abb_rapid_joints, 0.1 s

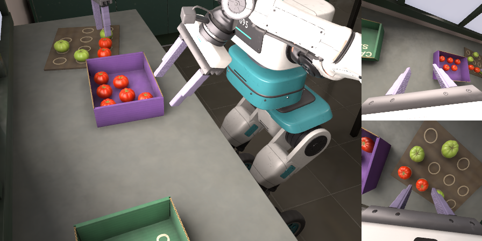R joints 120 58 -112 75 -76 98 2, 502 -437 90, 0 0 -100, 22 -98 0, 67. L joints 142 61 -111 109 -66 73 59, 481 222 224, 46 -32 -83, 10 -91 41, 75. Torso joints 216. Base. Camera 714 852 673, -30 -71 -63, -92 39 0
T_ROB_R: MoveAbsJ [119.9,58.1,-111.9,74.8,-76.1,97.7,2.2], vmax, fine, tool0;
T_ROB_R: g_MoveTo 66.6;
T_ROB_L: MoveAbsJ [142.1,61.2,-111.3,109.1,-66.4,72.6,59.5], vmax, fine, tool0;
T_ROB_L: g_MoveTo 75.1;
Set_torso [215.7];
Set_base [0.0,0.0,0.0];

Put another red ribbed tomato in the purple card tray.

T_ROB_R: MoveAbsJ [119.5,58.2,-112.0,75.0,-76.2,97.1,2.3], vmax, fine, tool0;
